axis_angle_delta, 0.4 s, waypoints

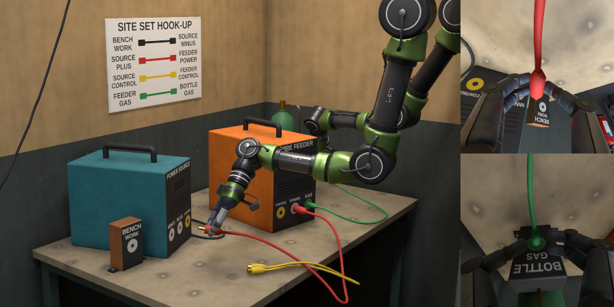R 651 -356 87, 21 3 -98, -2 100 3, 27, tips 0 -23 130, 12 22 130, -12 22 130. L 531 407 105, 41 22 -89, -56 83 -5, 17, tips 0 17 144, 12 -16 147, -12 -17 146. Base. Camera -479 1659 712, 59 -77 -24, -80 -60 0

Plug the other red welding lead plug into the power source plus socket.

right position: 0.0 0.0 0.0; gripper: 2.7; thumb: 0.0 0.0 -0.1; index: 0.0 0.0 0.0; middle: 0.0 0.1 0.0
left position: 3.2 -2.6 0.1; rotation: -0.01 0.50 -0.87 7.4; gripper: 0.2; thumb: 0.0 -2.7 -1.4; index: 0.0 2.3 -1.1; middle: 0.0 2.2 -1.0
base: 0.0 0.0 0.0
